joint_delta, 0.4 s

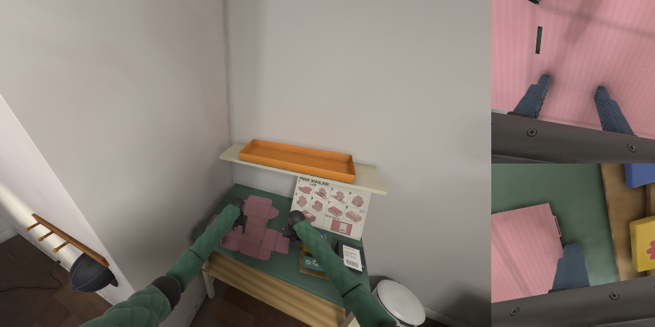R joints 25 20 -31 82 29 -94 41, 780 -211 12, 0 0 -100, -26 -97 0, 0. L joints 33 9 -32 67 23 -92 10, 855 105 15, 0 0 -100, -26 -96 0, 60. Torso joints 925. Base. Camera 150 5 909, 86 6 -50, 7 -100 0

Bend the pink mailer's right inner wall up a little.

R504498501508501490504500 L498498497490499511496501 T499 B500500500
